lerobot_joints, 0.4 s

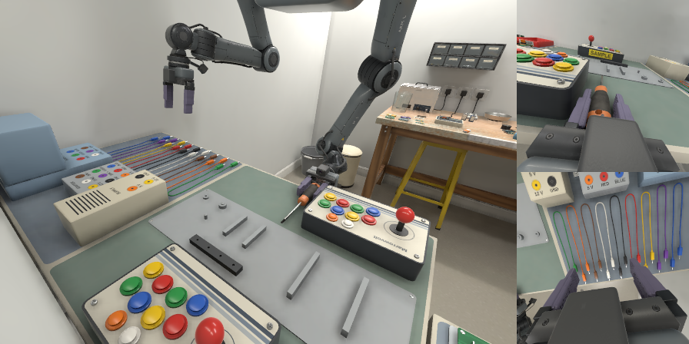R joints -31 -6 8 137 9 -95 -19, 275 -290 205, 17 0 -99, 0 -100 0, 94. L joints -26 0 -36 43 68 54 48, 186 176 15, 100 0 -6, 0 -100 0, 42. Torso joints 635. Base. Camera 753 401 400, -71 -52 -48, -60 80 4
{"right_j1.pos": -31.3, "right_j2.pos": -6.1, "right_j3.pos": 8.1, "right_j4.pos": 136.5, "right_j5.pos": 8.8, "right_j6.pos": -95.2, "right_j7.pos": -19.1, "right_grip.pos": 100, "left_j1.pos": -26.2, "left_j2.pos": 0.2, "left_j3.pos": -36.2, "left_j4.pos": 42.9, "left_j5.pos": 67.9, "left_j6.pos": 53.8, "left_j7.pos": 47.7, "left_grip.pos": 44, "t1.pos": 634.7, "forward.pos": 0.0, "left.pos": 0.0, "turn_left.pos": 0.0}

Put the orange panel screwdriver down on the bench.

{"right_j1.pos": -31.4, "right_j2.pos": -6.1, "right_j3.pos": 8.1, "right_j4.pos": 136.5, "right_j5.pos": 8.8, "right_j6.pos": -95.2, "right_j7.pos": -19.0, "right_grip.pos": 100, "left_j1.pos": -26.9, "left_j2.pos": 1.6, "left_j3.pos": -38.1, "left_j4.pos": 45.3, "left_j5.pos": 68.4, "left_j6.pos": 51.7, "left_j7.pos": 47.3, "left_grip.pos": 44, "t1.pos": 634.7, "forward.pos": 0.0, "left.pos": 0.1, "turn_left.pos": 0.0}
